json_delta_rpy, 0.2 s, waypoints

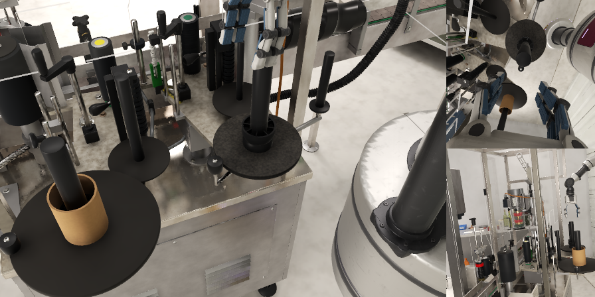R 338 225 1319, -5 24 -97, -97 -26 -2, 76. Camera -248 501 1755, 64 -25 -73, -37 -93 -1

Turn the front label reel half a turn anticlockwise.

{"arm": {"position": {"x": 15.5, "y": -28.7, "z": -20.0}, "rotation": {"roll": -10.7, "pitch": -3.9, "yaw": -0.1}}}
